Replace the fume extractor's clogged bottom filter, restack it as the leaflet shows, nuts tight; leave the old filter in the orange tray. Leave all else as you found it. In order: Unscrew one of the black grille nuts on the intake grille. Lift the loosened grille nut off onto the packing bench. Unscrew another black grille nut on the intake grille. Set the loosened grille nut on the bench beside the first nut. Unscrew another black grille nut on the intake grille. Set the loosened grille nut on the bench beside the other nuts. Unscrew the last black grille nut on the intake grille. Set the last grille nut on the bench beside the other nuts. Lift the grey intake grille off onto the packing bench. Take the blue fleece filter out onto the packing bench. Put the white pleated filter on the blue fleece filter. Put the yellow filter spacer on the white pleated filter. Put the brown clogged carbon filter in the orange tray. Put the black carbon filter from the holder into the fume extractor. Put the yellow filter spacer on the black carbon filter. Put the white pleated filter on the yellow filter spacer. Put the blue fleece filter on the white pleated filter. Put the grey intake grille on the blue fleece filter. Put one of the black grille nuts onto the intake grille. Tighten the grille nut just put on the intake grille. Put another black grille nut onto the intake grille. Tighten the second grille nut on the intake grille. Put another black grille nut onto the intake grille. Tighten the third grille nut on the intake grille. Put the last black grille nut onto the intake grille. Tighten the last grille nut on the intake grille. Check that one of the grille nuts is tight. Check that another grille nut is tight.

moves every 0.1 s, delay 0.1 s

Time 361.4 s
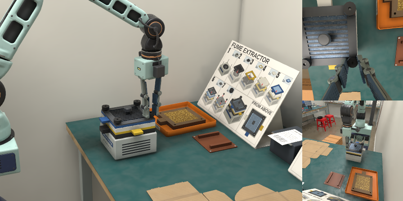C523 R500664618500600500586500550025e426552594

R500499503500554500500
R500499503500555500500
R501499503501554500500
R501499503501554500500
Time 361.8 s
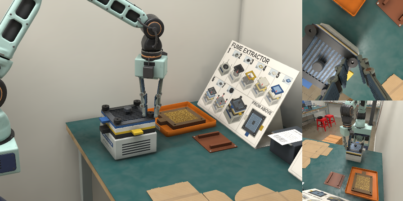C523 R500664618500600500595500470025e424553600

R501499503500551500500
R501499503500531500500
hold
R501499503501502499500
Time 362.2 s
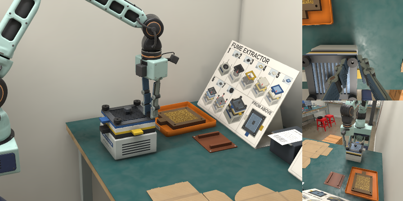C523 R500664618499600499562500422025e422555604

hold
hold
R500500500500500500500
hold
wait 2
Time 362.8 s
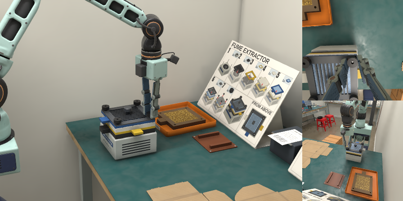C523 R500664618500600500561500421025e422554605

R500500502501475499510
R501499503501452499500
R501499501500445500500
R500500499499445500500
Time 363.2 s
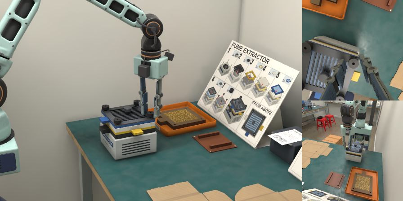C523 R500664619500600500590500456035e423554602

R500500499500445500500
R500500500500444500500
R500500500500445500500
R500500500500445500500
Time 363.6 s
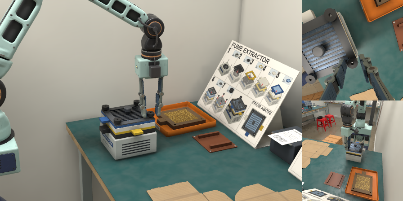C523 R500664619500600500593500538035e425553597

R500500499500446500500
R500500500500445500500
R500500500500445500500
R500500500500445500500
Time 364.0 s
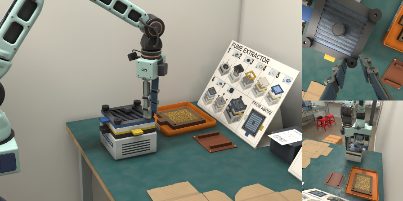C523 R500664619500600500534500594035e427552592

R500500499500445500500
R500500500500445500500
R500500500500446500500
R500500500500446500500
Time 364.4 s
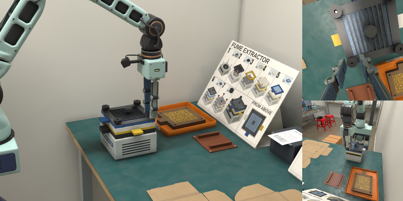C523 R500663619500600500452500588035e429552587

R500500499500446500500
R500501499500446500500
R500501500500445500500
R500500500500445500500
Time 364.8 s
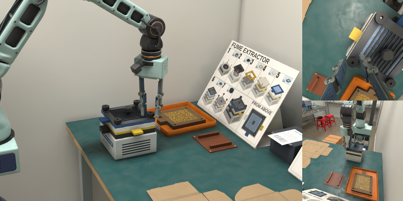C523 R500664618500600500403500524035e431552582

R500500500500445500500
R499500500500446500500
R499500500500446500500
R500500500500445500500
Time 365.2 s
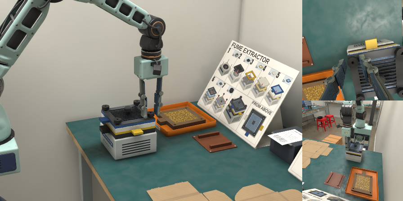C523 R500663619500600500418500443035e433553577

R500501500500446500500
R500501500500445500500
R500500500500446500500
R500500500500453500484
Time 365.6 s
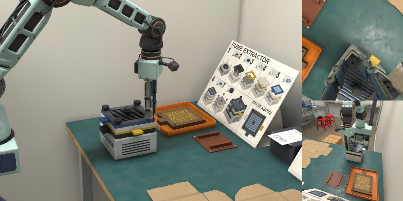C523 R500663619500600500486500401035e436555572

R500500500500491500500
R500500500500534500500
R500499501500552500500
R500499501500556500500
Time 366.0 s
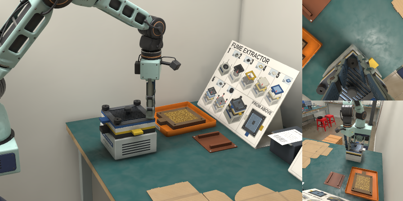C523 R500663618500600500480500402025e437555571

R500499501500554500500
R500499501500555500500
R500499501500555500500
R500499501500555500500
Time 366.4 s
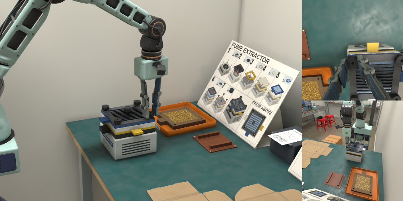C523 R500664618500600500414500449025e434553577

R500499501500555500500
R500499501500555500500
R500499501500555500500
R500499501500556500500
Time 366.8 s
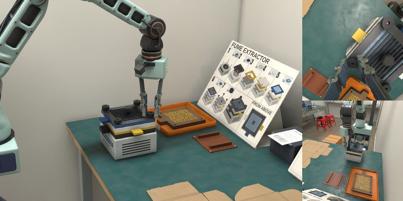C523 R500664618500600500404500529025e432552582

R500499501500555500500
R500498501500555500500
R500498501500555500500
R500498501500554500500
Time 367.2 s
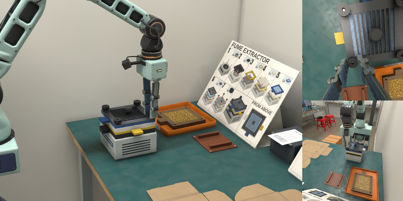C523 R500664618500600500458500591025e429552587

R500498501500555500500
R500498502500555500500
R500498502500555500500
R500498502500555500500
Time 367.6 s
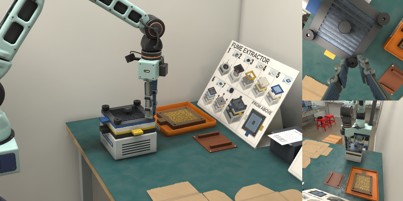C523 R500664618500600500540500591025e427552591

R500498502500554500500
R500498502500554500500
R500498502500555500500
R500498502500555500500
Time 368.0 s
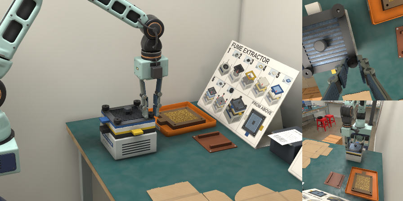C523 R500664618500600500595500531025e425552596

R500498502500554500500
R500498503500555500500
R500498503501554500500
R500497503501551500500
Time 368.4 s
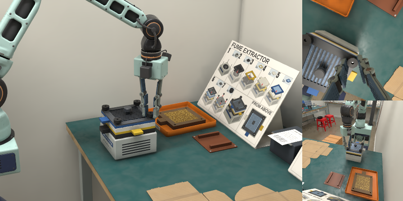C523 R500664618500600500587500451025e423554602

R500497502500532500500
R500497502500511500500
hold
hold
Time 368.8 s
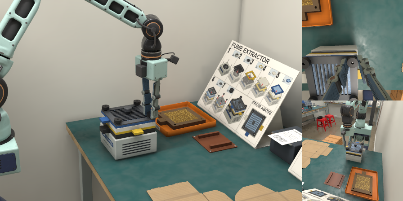C523 R500664618500600500561500421025e422555605

R500500500500500500500
hold
hold
hold
R500499501500475500510
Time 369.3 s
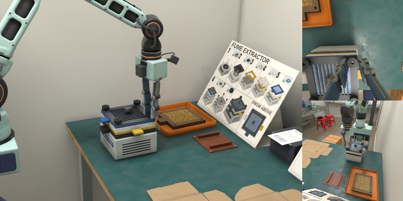C523 R500664618500600500561500421025e422555606

R500498501500452500500
R500498500500446500500
R500500500500446500500
R500500500500445500500
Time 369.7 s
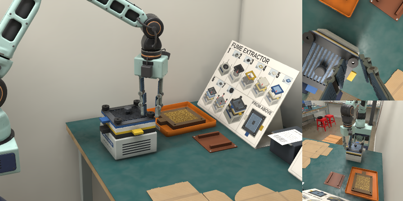C523 R500664619500600500597500476035e423554601

R499500499500445500500
R499500499500446500500
R500500500500446500500
R500500500500445500500
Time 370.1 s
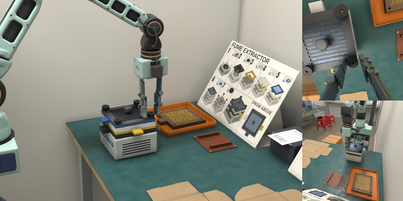C523 R500664619500600500583500556035e425552596

R500500499500446500500
R500500499500445500500
R500500500500446500500
R500500500500446500500
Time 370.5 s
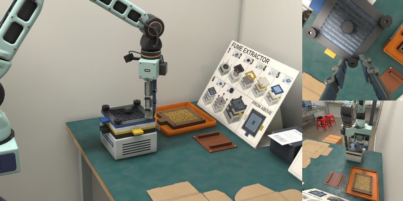C523 R500663618500600500514500599035e427552591

R500501500500445500500
R500501500500445500500
R500500500500445500500
R500500500500445500500
